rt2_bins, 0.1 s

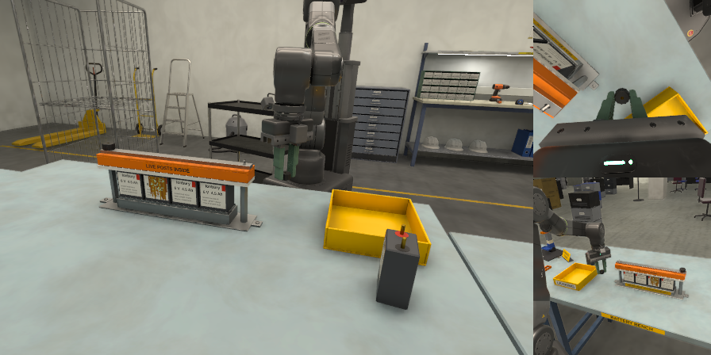R 500 203 105, 0 -1 -100, -97 25 0, 26. Base. Camera 1039 566 321, -75 -58 -33, -62 78 3

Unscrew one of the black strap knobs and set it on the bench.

0 128 128 118 128 127 92 255 128 128 128
